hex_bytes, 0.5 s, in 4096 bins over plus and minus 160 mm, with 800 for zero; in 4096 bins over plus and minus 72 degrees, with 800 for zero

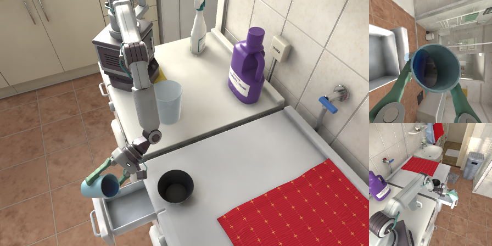R -252 735 353, -69 34 -63, -51 -85 10, 66. Camera 1687, 0 78 63, 100 0 0

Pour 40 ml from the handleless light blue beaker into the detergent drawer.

8208397E279B805785706
